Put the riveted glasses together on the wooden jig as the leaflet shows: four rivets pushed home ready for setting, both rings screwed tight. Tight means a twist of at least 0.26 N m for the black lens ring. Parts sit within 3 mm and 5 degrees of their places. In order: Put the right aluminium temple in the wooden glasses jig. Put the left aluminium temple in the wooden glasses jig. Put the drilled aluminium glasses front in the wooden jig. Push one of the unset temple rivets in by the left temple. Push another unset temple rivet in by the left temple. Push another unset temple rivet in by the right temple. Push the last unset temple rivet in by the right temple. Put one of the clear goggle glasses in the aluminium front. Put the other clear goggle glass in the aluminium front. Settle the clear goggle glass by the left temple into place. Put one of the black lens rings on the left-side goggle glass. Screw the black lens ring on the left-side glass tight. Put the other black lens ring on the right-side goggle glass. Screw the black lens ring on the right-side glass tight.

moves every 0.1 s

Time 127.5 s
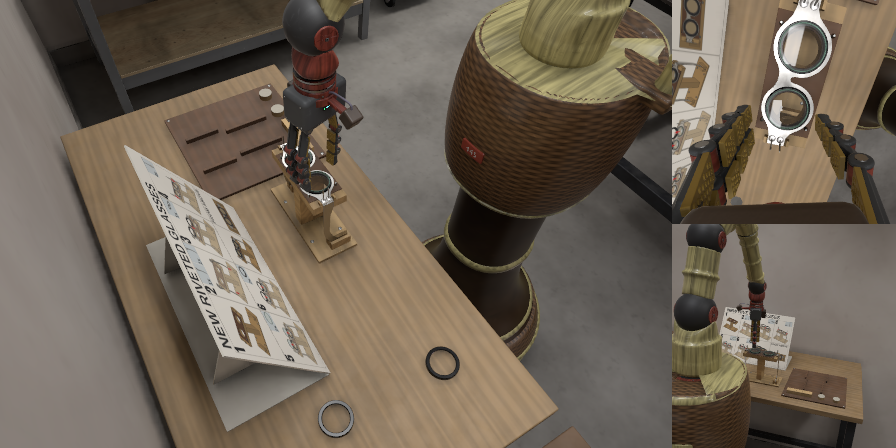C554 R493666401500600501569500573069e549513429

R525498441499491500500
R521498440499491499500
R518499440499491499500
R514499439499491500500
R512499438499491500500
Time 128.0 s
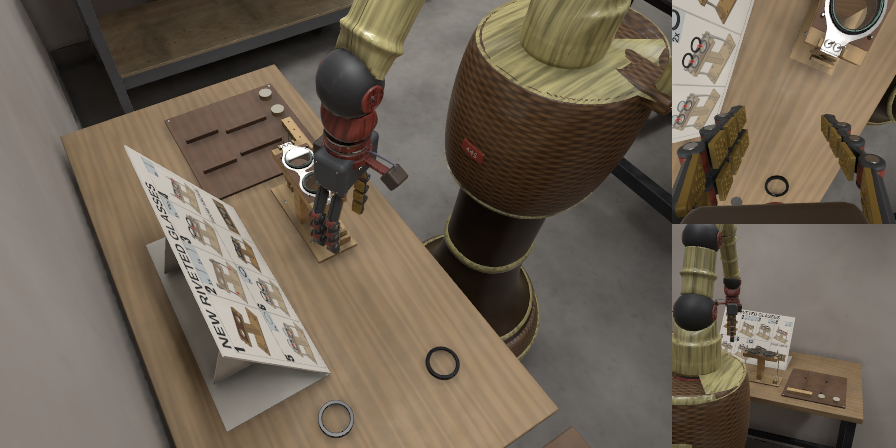C554 R504666370499600501556499583077e554516413

R510501439498491499500
R508504441498491499500
R504511445499491500500
R502519448499491500500
R499528452499491500500
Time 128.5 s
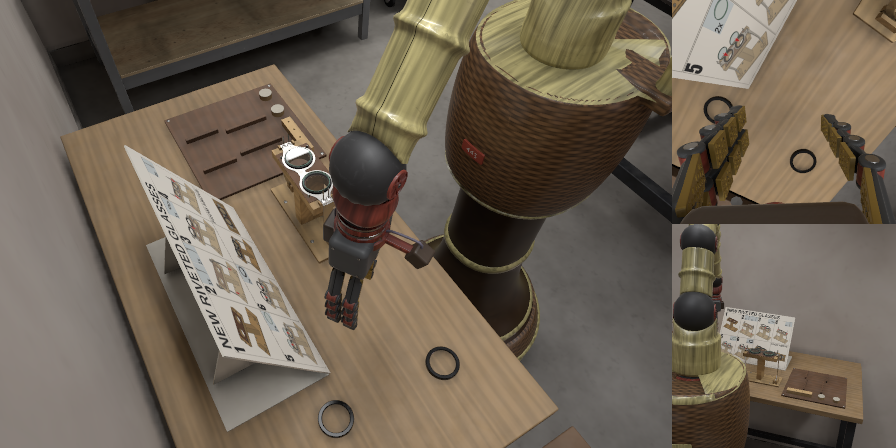C554 R508671340500600502543499590077e555527396

R495535456498492500500
R492542460498491500500
R490546463498491500500
R491545466498492501500
R492542470499493501500
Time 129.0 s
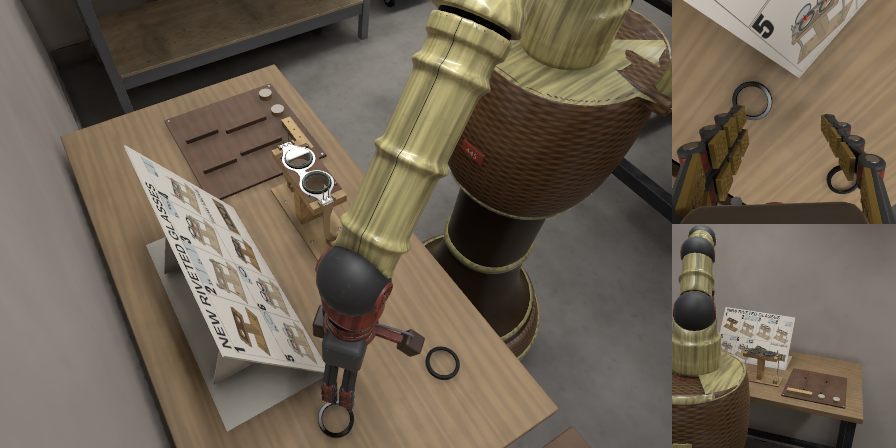C554 R504693319501600501528499596077e549550380

R492533476498494501500
R494526482498495500500
R495516488498497501500
R497509494499498501500
R499503498
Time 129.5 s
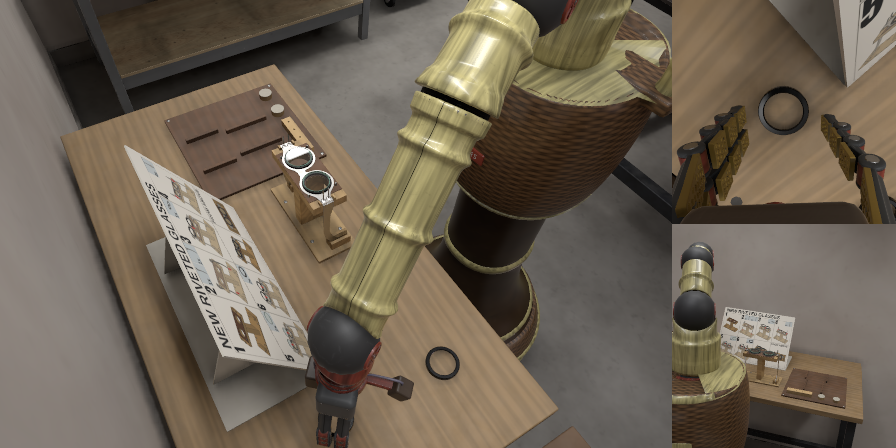C554 R501705309500600501521499598077e547565374

R500500500
hold
hold
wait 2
R500498503
R499498503
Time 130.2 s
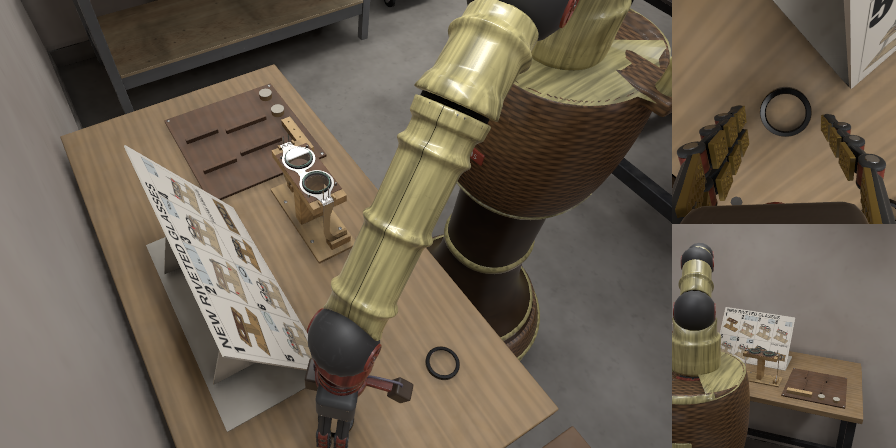C554 R501706309500600500521500598077e547566374

hold
hold
hold
R500500502
R500503502
R499507503
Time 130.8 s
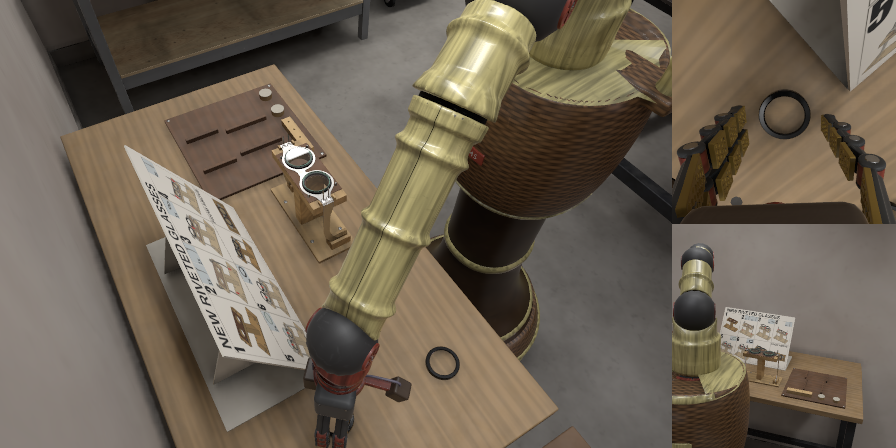C554 R501707309500600500521500598077e546566374

R499509502
R499508502
R500505502
R501502502
hold
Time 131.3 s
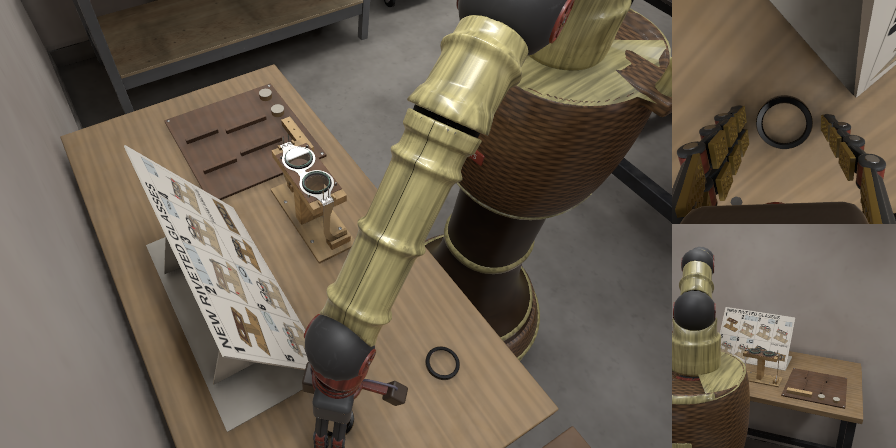C554 R500711309500600500521500598077e546570373

hold
R501498502500500500474
hold
hold
hold
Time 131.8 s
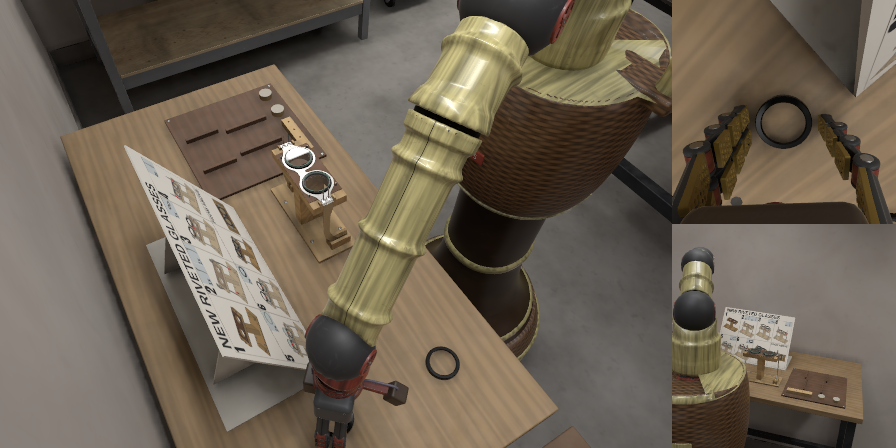C554 R501711310500600500521500598067e546570373

hold
hold
hold
hold
R500498501500500500491
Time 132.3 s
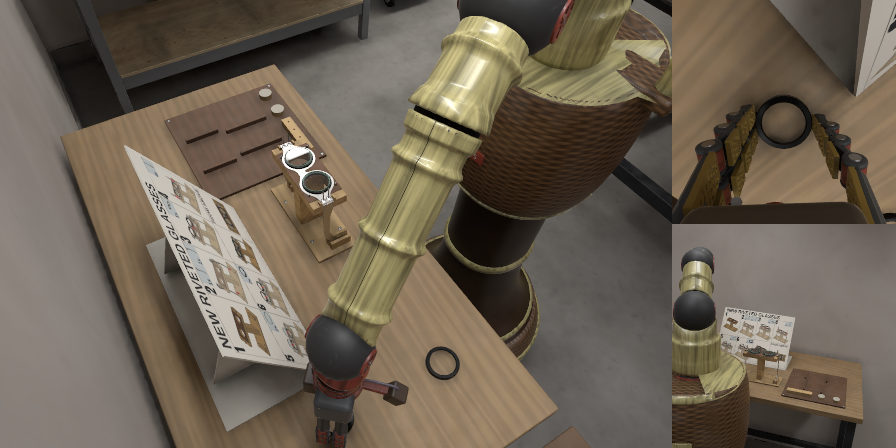C554 R501711310500600500521500598058e546570373

hold
hold
hold
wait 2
R501494502
R501489503
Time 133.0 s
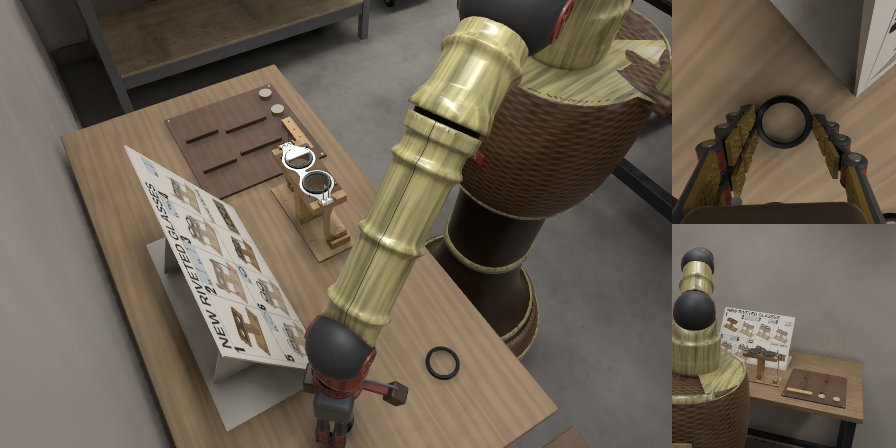C554 R501711310500600501521499598058e546570373

R502478508499499500500
R503468516500498500500
R505455525500497500500
R507448532500496500500
R507444537500495499500
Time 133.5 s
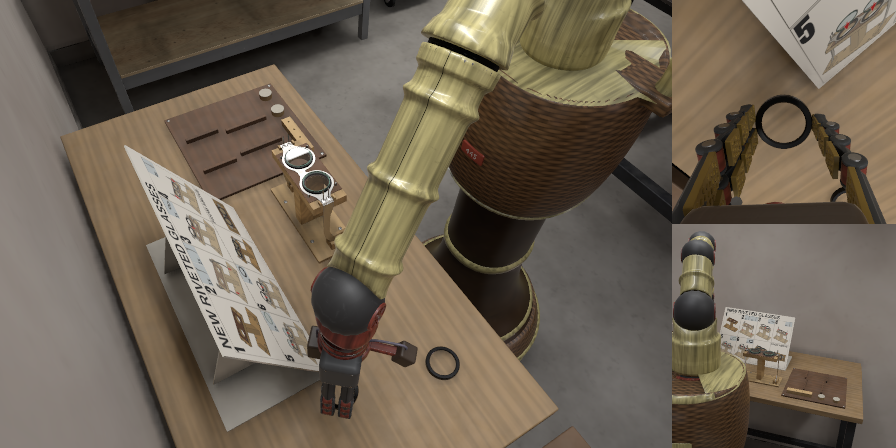C554 R502694318499600499517501599058e548551381

R507443538501494499500
R508444538502494499500
R507445539502495500500
R506449542502495499500
R504454545501495499500
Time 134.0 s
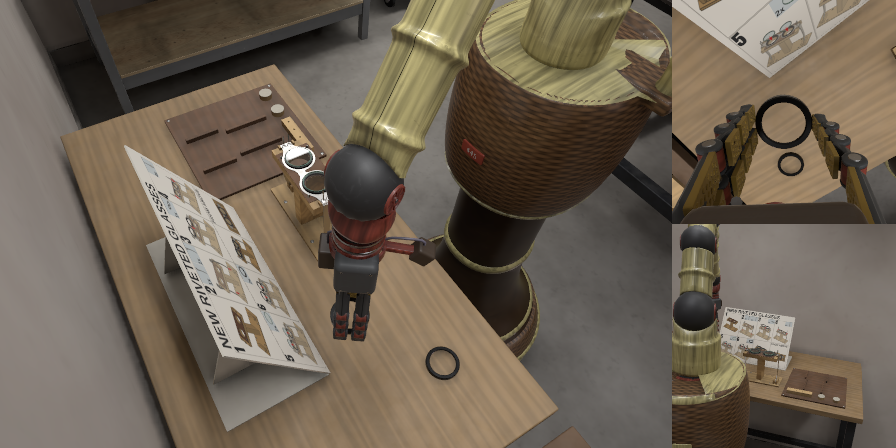C554 R506667338499600499507501600058e555525397

R501463550501495499500
R498472554501495500500
R495483559502494500500
R493490563502494500500
R491496566501495500500
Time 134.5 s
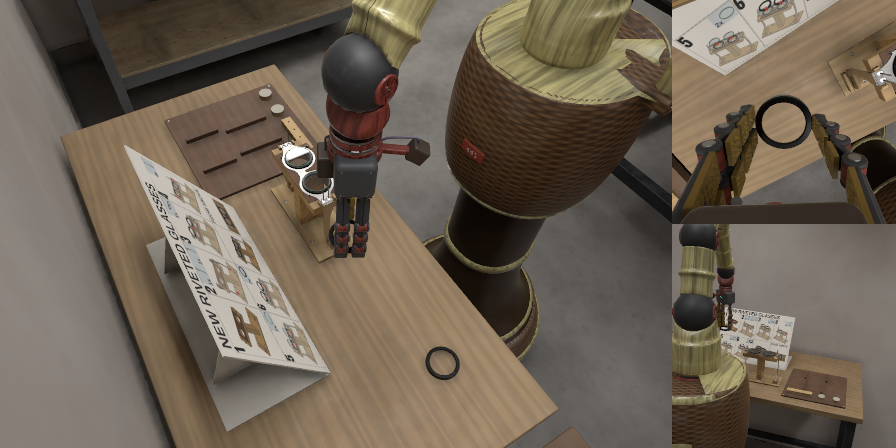C554 R505655365499600500497500600058e559511416

R489499567501495500500
R487503566501495500500
R484507564502495500500
R479513561502495500500
R476518558501494500500e474508517
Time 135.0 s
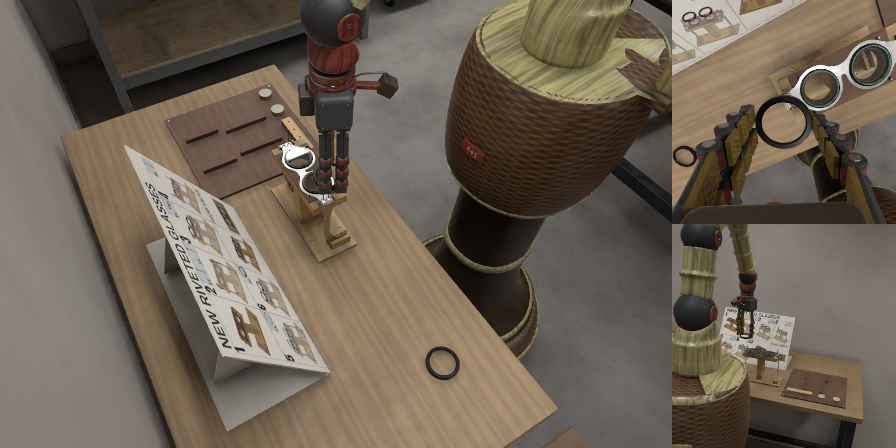C554 R497658397500600500488500599058e556508430

R475521553501495501500e471512516
R474521547501495501500e472514514
R478520539501496501500e475517511
R482515531501497501500e479515509
R489510521501498501500e485511505
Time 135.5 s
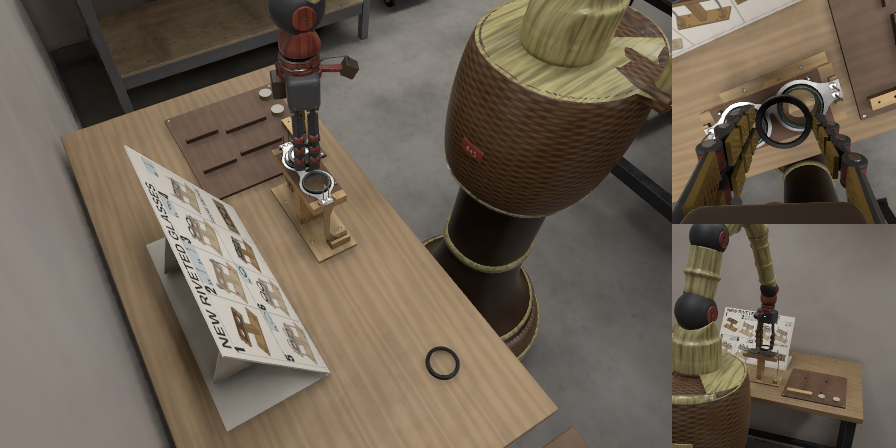C554 R485668418500600500480500598058e544514438

R493506513e489508502
R497502506e493506500
Re496504498
hold
hold
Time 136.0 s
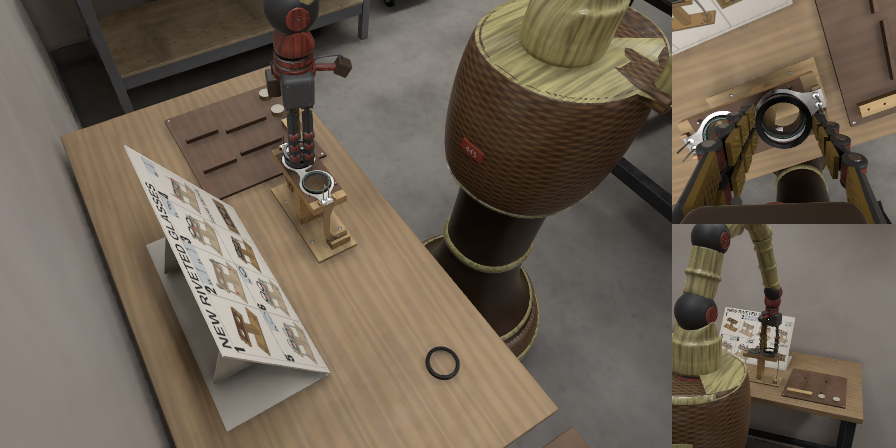C554 R483670421500600500479500598058e542515439

hold
hold
R501498500
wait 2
R501500500
R501501500
R501503500
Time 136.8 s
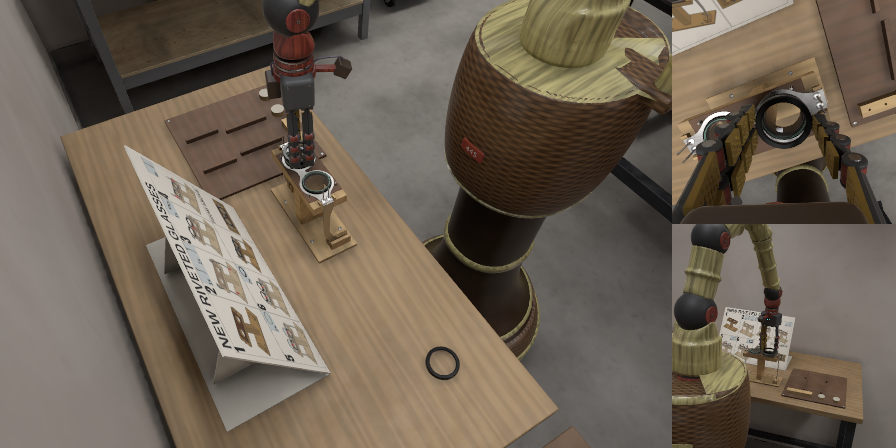C554 R483671421500600500479500598058e541516439

R501504500
R501505500500499500500
R501504501
R502503501
R502502501
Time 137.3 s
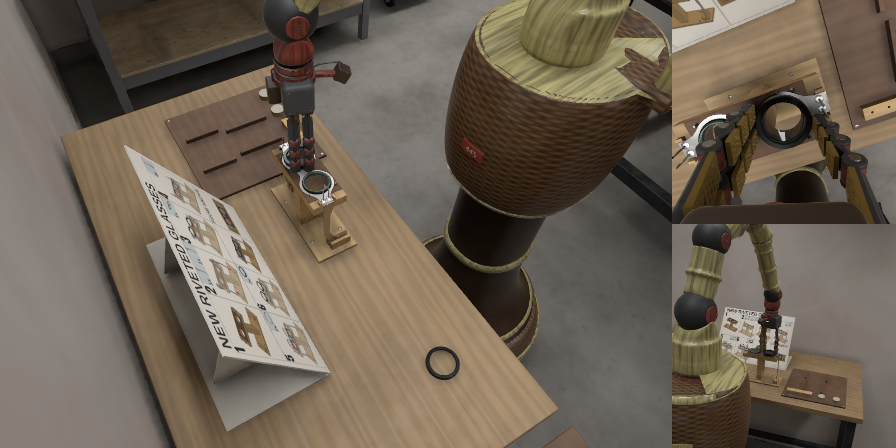C554 R483673421500600500478500598058e540517439

hold
hold
R501500500501522500500
R501500500500544500500
R501500500500555500500
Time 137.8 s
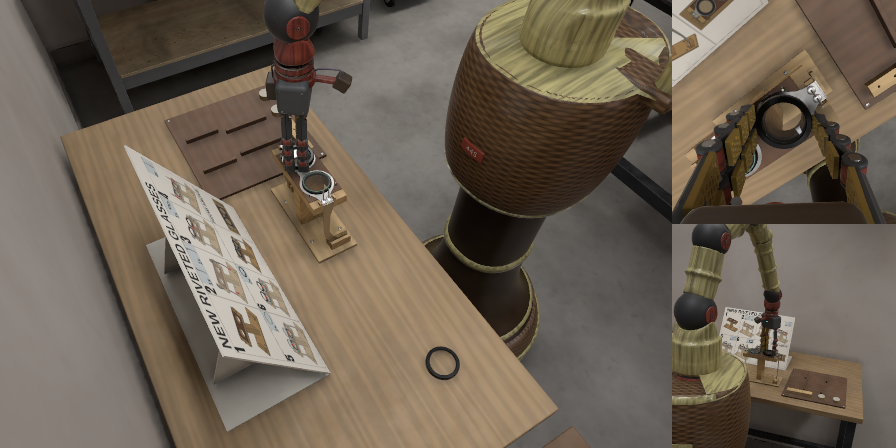C554 R483673421500600500517500599058e540517439

R502500501500556500500
R502500501500556500500
R502500501500556500500
R502500500499556500500
R502500500499556500500
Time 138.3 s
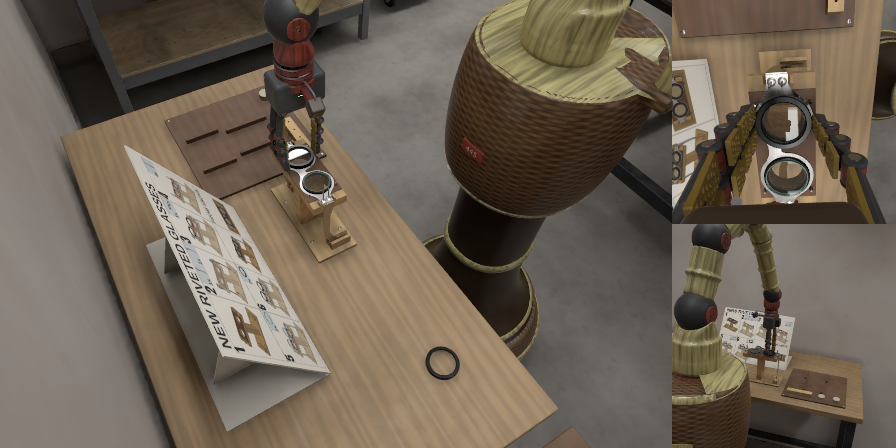C554 R483673421500600501592500540058e540517438

R502500500499556500500
R502500501499552500510
R502500501499534500507
R502500501500514500500
R502500501500503500500
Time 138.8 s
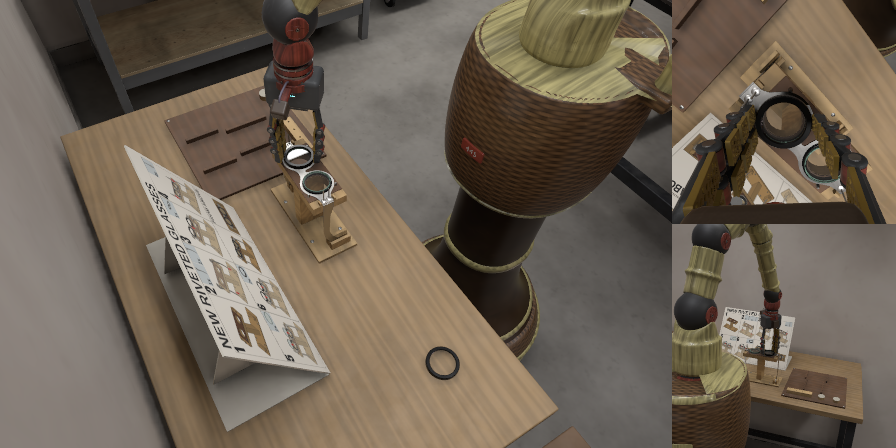C554 R483673421500600501598500481058e540518438

hold
hold
R501499500500496500500
R501498500500478500500
R500498500500458500500
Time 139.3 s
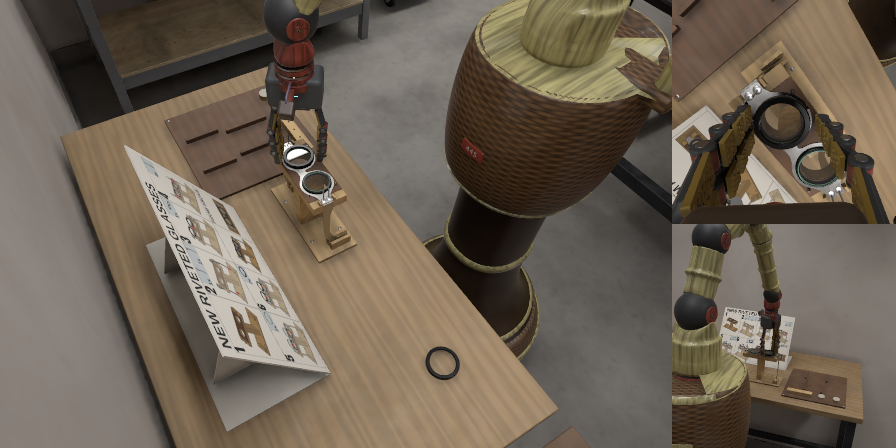C554 R483674421500600500600500501065e540518438

R500498501500447500500
R500498501500445500500
R501498501500444500500
R501498500500444501500
R501498500500444501500
